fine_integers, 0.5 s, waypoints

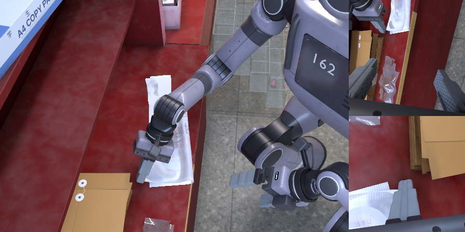R 530 -251 24, 57 7 -82, 69 -57 44, 0. L 389 5 140, 36 -65 -67, -48 48 -73, 94. Camera 757 307 968, -34 -54 -77, -80 60 -7
53023,-25059,2410,24725,13157,8249,0,38859,547,13981,-9421,25917,-12145,9354

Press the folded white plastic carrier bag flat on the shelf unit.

53006,-25007,1662,24693,13168,8169,0,38850,558,13980,-9420,25939,-12128,9400
